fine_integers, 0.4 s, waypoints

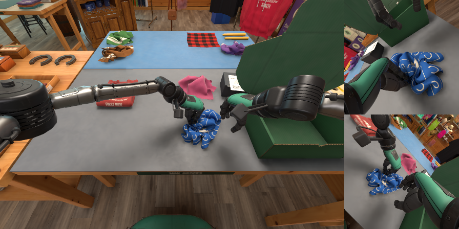R 414 -185 127, 0 0 -100, 96 27 0, 40, tips 15 19 125, 21 74 125, 4 74 125, -13 75 122, -28 76 109. L 508 -89 17, 1 -5 -100, -24 97 -5, 0, tips 15 -34 126, 25 -47 125, 3 -49 126, -13 -47 122, -27 -49 109. Base. Head 0 43. Camera 133 0 497, 65 0 -76, 0 -100 0
41387,-18454,12712,-18999,-24986,18,3988,1490,1935,12459,2077,7423,12547,374,7423,12535,-1267,7507,12161,-2759,7640,10894,50820,-8946,1693,-3825,31108,-753,0,1491,-3413,12618,2462,-4736,12480,318,-4941,12560,-1255,-4698,12153,-2746,-4908,10933,0,0,0,-10,7492

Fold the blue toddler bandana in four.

41448,-18457,12680,-18995,-24980,24,3994,1502,1913,12461,2074,7428,12545,378,7428,12531,-1264,7512,12158,-2752,7658,10893,50791,-8571,4270,-3952,31113,-690,0,1726,-6296,11525,1946,-3722,12027,431,-4237,12186,-1255,-4690,12154,-2712,-4940,10924,-1,-15,1,-16,7492
